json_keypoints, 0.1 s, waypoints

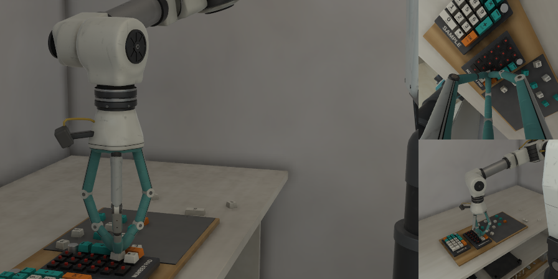R 455 6 56, 1 0 -100, 32 -95 0, 1, tips 0 -7 199, 6 3 199, -6 3 198. Base. Camera 138 891 399, 20 -96 -20, -98 -20 1
{"arm": {"points": [454.5, 6.4, 175.6, 451.9, 16.3, 55.6, 458.7, -3.9, 55.7], "thumb": [0.0, -7.3, 199.0], "index": [6.1, 3.3, 198.7], "middle": [-6.0, 3.5, 198.5]}, "base": [0.0, 0.0, 0.000]}

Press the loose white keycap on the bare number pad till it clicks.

{"arm": {"points": [454.3, 6.0, 174.6, 449.9, 17.1, 54.6, 460.1, -5.0, 54.6], "thumb": [0.0, -8.5, 199.9], "index": [8.0, 4.3, 199.8], "middle": [-8.0, 4.7, 199.5]}, "base": [0.0, -0.7, 0.000]}
